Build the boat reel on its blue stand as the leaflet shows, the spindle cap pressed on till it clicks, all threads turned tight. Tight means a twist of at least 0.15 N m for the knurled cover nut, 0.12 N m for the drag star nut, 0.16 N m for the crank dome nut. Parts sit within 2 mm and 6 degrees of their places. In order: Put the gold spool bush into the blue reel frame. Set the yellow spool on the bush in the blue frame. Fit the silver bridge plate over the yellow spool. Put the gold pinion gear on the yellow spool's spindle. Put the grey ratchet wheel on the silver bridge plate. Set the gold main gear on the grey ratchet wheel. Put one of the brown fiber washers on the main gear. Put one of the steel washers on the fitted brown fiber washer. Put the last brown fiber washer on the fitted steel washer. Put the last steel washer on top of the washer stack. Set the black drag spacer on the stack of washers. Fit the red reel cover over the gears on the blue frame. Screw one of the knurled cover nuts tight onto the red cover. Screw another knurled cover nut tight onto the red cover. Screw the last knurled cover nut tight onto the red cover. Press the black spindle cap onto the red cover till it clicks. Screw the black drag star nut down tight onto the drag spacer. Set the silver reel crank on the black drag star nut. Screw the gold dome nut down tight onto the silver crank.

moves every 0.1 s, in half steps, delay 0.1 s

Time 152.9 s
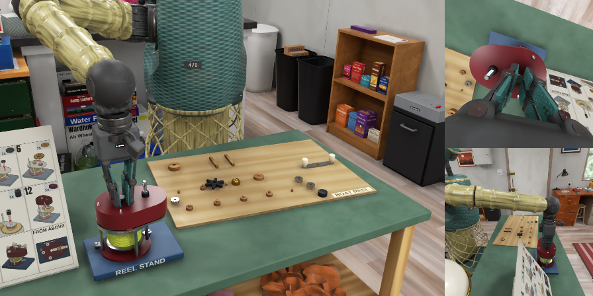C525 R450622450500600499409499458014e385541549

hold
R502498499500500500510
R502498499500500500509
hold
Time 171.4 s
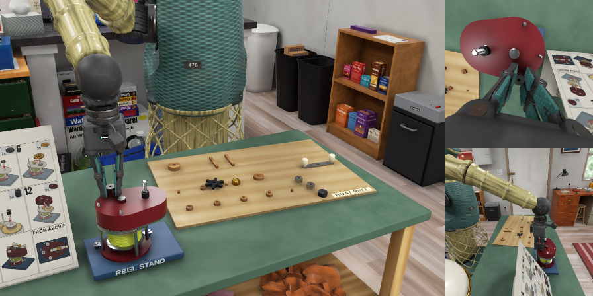C525 R443621458500600499401500488017e395513558

R500502504503612501500e548474508
R500502504501612502500
R500502504501612502500e554476507
R500502504503614501500
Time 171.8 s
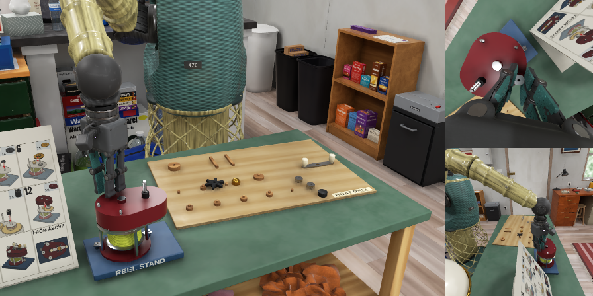C525 R443621458500600499431501573017e408506560

R500502504503612501500
R500502504501612502500e561484507
R500502504501612502500
R500502504501612502500
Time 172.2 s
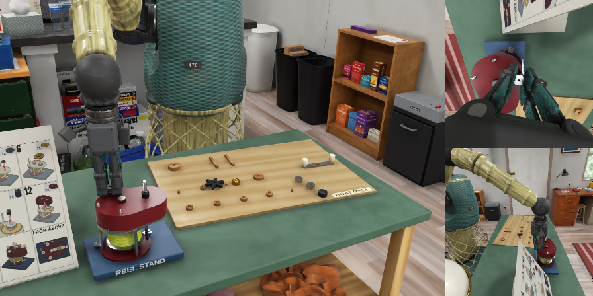C525 R443621459500600499498501600017e417503561

R499502503503600501500
R499502503503580501500e546500503
R499502503501550502500
hold
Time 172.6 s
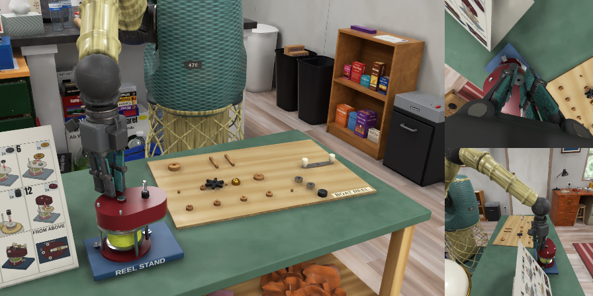C525 R443621459500600499560500580017e429502562

hold
R499502503501500502510
R499502503501500502507
hold
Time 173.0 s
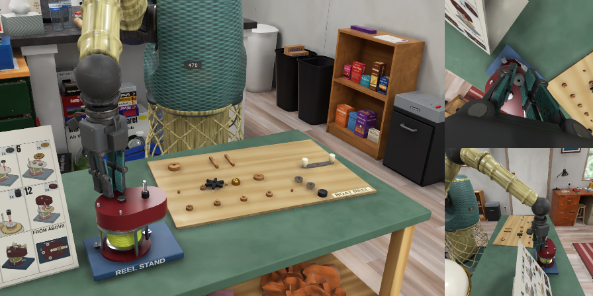C525 R442621459499600499564501577025e431501562

R503500501500498500500
hold
R500500500500488500500
R500500500500472500500
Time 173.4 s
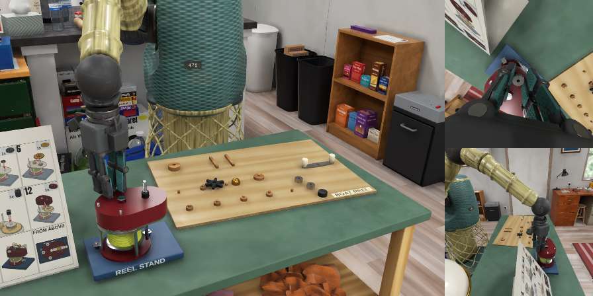C525 R443621459499600499563501578024e431502562

R500500500500444500500
R500500500500412500500e446506493
R501500502500394500500
R500500500500390500500
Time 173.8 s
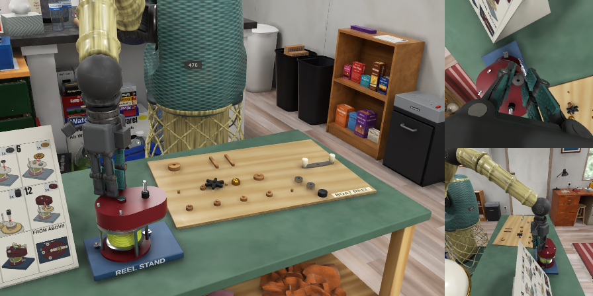C525 R443621459499600499507501600024e421502561

R501500502502390499500e437516492
R503498501502388499500
R500498500500390500500
R500500500500390500500e442524494
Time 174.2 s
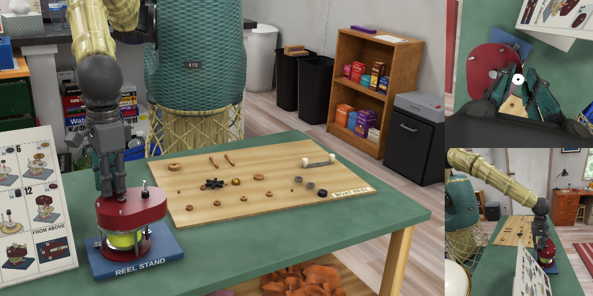C525 R443621459499600499432500573024e409506560

R503500501500390500500
R500500500500390500500
R500500500500390500500e450528493
R501500502502390499500
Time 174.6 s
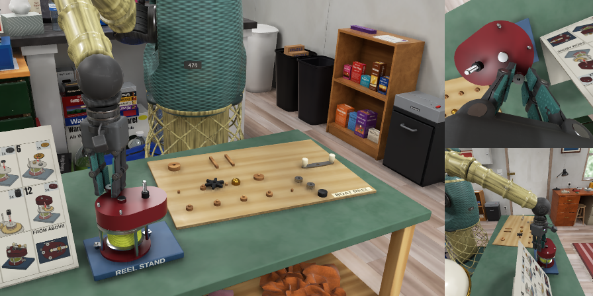C525 R442621459499600499401499510024e400510559

R500500500502390499500
R502500499500388500500e459532493
R502498499499388498500
R500498500500390500500
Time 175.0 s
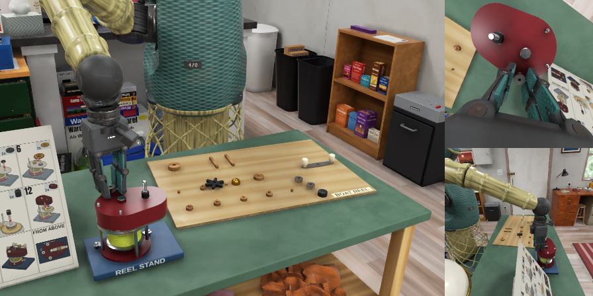C525 R443621459500600499433499426024e388518557

R501500502500390500500e469532495
R503500501500390500500
R500502500500390500500
R500498500500390500500e473530495
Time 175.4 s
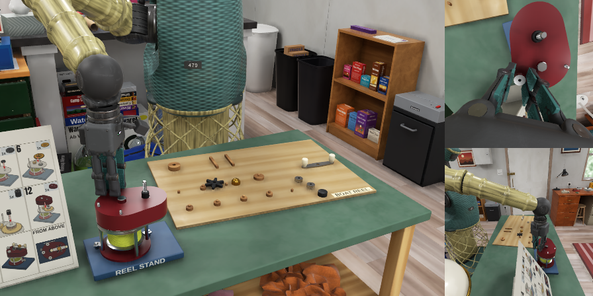C525 R443621459500600499498499400024e384523556

R503500501500390500500
R500500500500392500500
R501500502500394500500e480528496
R501500502500396500500
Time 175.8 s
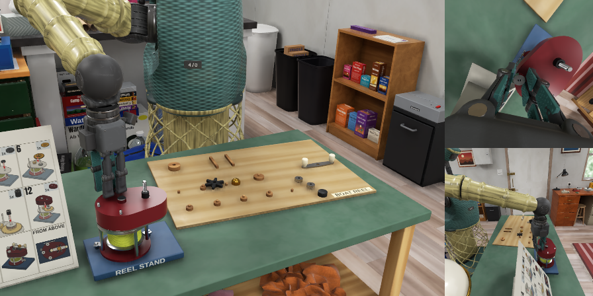C525 R442621459500600499571500429024e379529556

R500500500500410500500
R500500500500436500500
R503498501500464500500
R503498501500486500500
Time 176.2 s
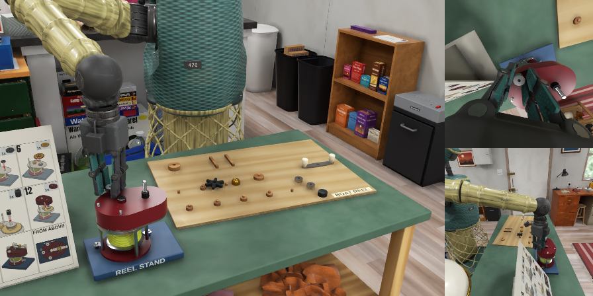C525 R442621459500600499598500480024e376533555

hold
hold
R500500500500500500484
hold
hold
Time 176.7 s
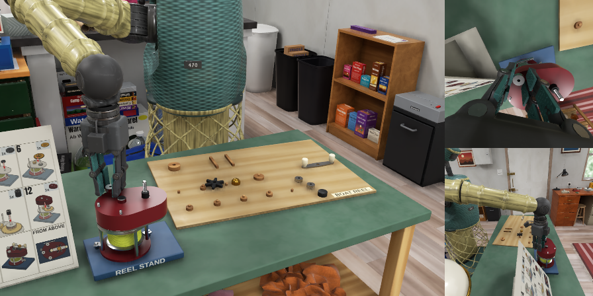C525 R443621459500600499599500483017e376533555

R501498502
R501498502500524500500e500500500
R501498502500566500500
R501498502500596500500e512480503
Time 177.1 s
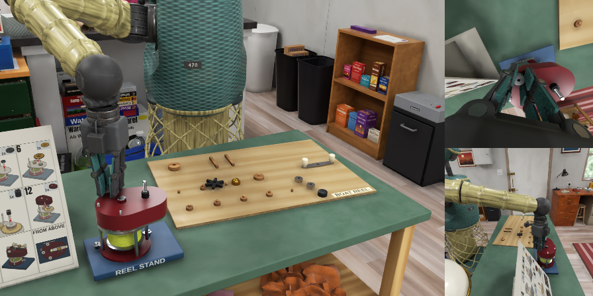C525 R443621459500600499597500477016e376533555

R501498502500608500500
R501498502500608500500e517476503
R501498502502608499500
R499498503502608499500
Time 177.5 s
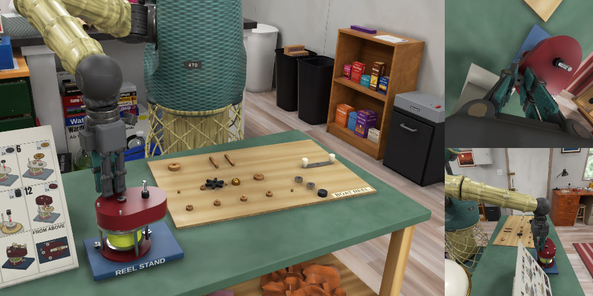C525 R443621459500600499547499412016e380527556

R499498503501608502500e524472504
R500498504501608502500
R500498504501610502500
R500498504501612502500e531470505
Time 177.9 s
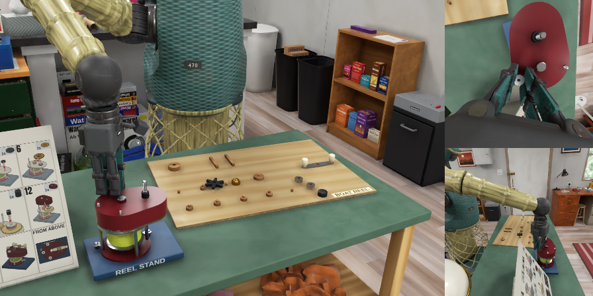C525 R443621459500600499479499402016e384523556

R500498504503612501500
R500498504502612499500
R500498504500614500500e538466506
R500498504501614502500
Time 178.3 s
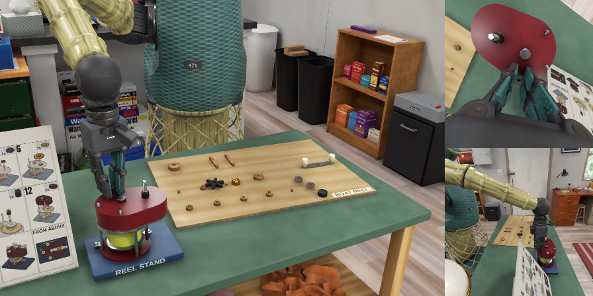C525 R443621459500600499414500449016e391516558

R500498504503614501500
R500498504503612501500e547472506
R500498504501612502500
R500498504501614502500
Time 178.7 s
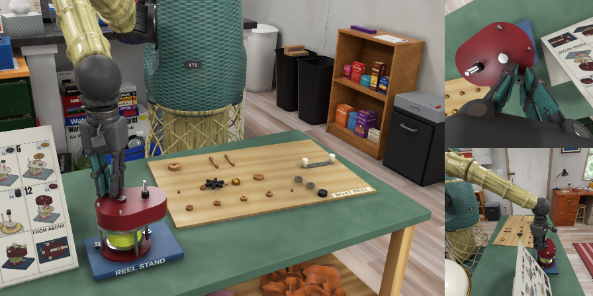C525 R443621459500600499408501540016e403508559

R500498504503614501500e554478507
R500500504503612501500
R500500504501612502500
R499498503501614502500e562484508
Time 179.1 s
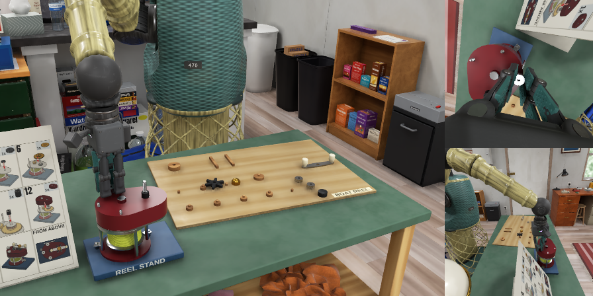C525 R443621459500600499458501591016e411505560

R499500503501614502500
R499498503501614502500
R499498503501612502500e565492507
R499498503501608502500
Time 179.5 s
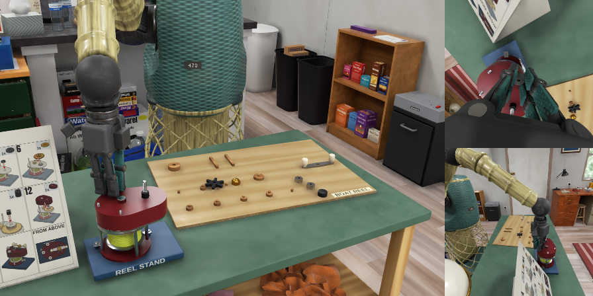C525 R443621459500600499549501587016e428502562

R497498504501594502500
R497498504501570502500
R499498503501538502500
hold
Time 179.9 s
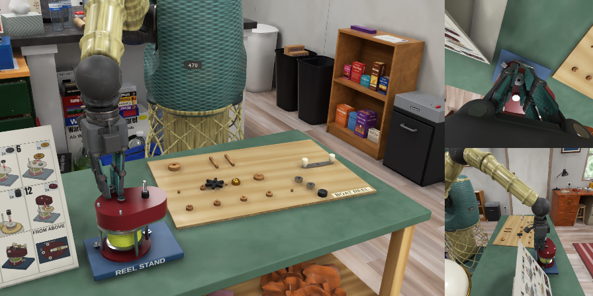C525 R443621459500600499588500547016e436502563

hold
R501498502500500500500
hold
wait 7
R501498502500500500510
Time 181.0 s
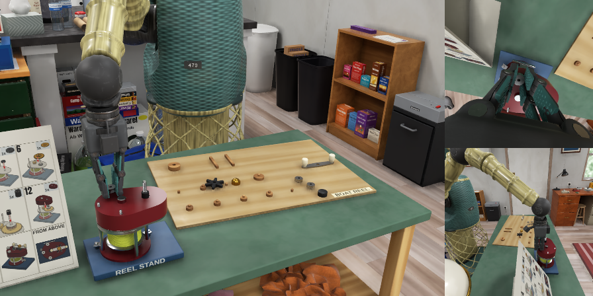C525 R443621459500600499591500542016e437502563

R501498502500500500508
hold
hold
R500502500500494500500
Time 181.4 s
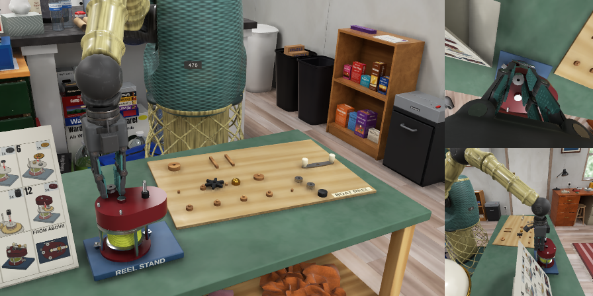C525 R443621459500600499591500541024e437502563

R498502501501482502500
R496500502501460502500
R498500501500428500500
R500500500500402500500e439500493
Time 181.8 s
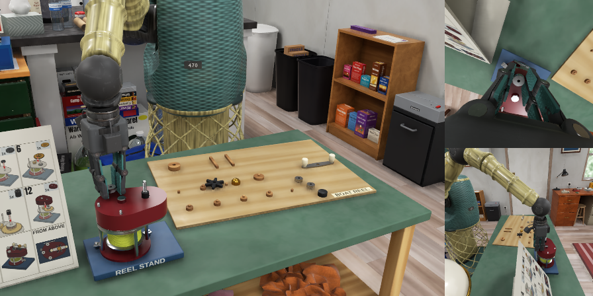C525 R443621459499600499574501567024e433502562

R500500500500392500500
R500498500500390500500
R503500501502390499500
R503500501502390499500e434516491
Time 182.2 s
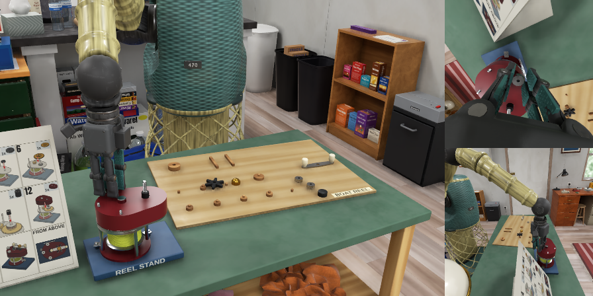C525 R443621459499600499502501600024e420503561

R500500500500390500500
R500498500499390498500
R503498501500390500500e441522492
R501500502500390500500
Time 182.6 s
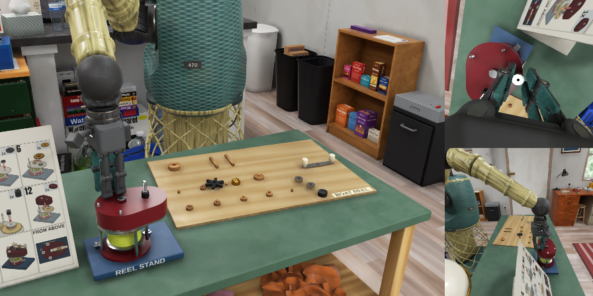C525 R443621459500600499436500577024e410505560

R500500500502390499500
R500498500502392499500
R503500501500392500500e450530493
R503500501500390500500
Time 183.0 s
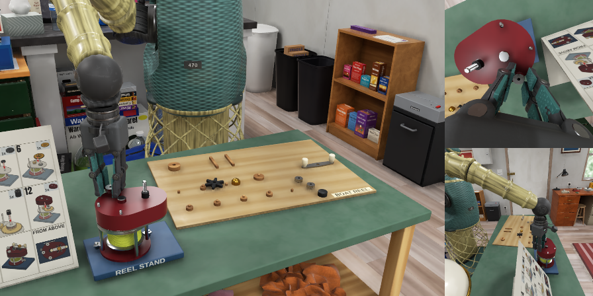C525 R443621459500600500400500506024e399511559

R500500500500390500500
R500500500500390500500
R503498501499390498500e460532495
R500500500500390500500
